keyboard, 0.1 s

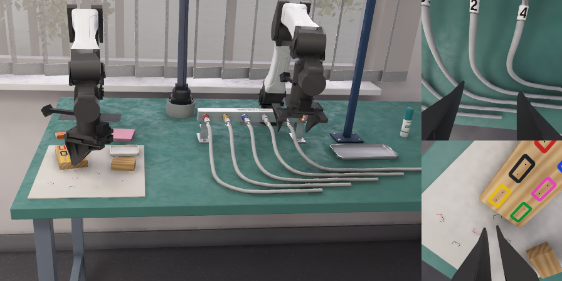R -312 562 1132, 1 100 -1, 33 1 94, 14. L 250 484 1240, 0 100 4, 100 0 6, 75. Camera 597, 2 40 92, 100 -6 0

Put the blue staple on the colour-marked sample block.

R> f2 x2
